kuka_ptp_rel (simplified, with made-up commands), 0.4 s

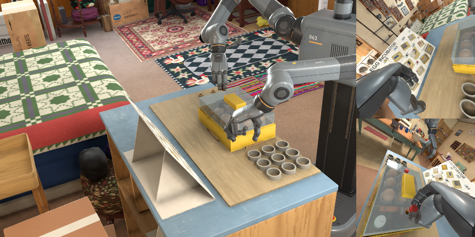R joints 31 125 -47 124 -40 35 135, 436 -284 948, -2 -1 -100, 75 66 -2, 13, tips 17 31 123, 25 63 124, 6 58 124, -14 42 56. L joints 95 49 -85 77 113 -50 -14, 696 53 973, 0 0 -100, -56 83 0, 51, tips 17 -13 124, 27 -80 124, 6 -80 125, -13 -40 67. Torso joints 563. Base. Camera 1527 763 1704, -54 -67 -51, -75 66 -9

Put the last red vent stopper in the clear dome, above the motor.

R: PTP_REL {A1 0.20, A2 -0.35, A3 -0.04, A4 -0.04, A5 0.13, A6 0.12, A7 -0.36}
R: GRIP(0.0)
L: PTP_REL {A1 -0.04, A2 -0.02, A3 0.03, A4 -0.07, A5 0.03, A6 -0.02, A7 -0.07}
L: GRIP(50.2)
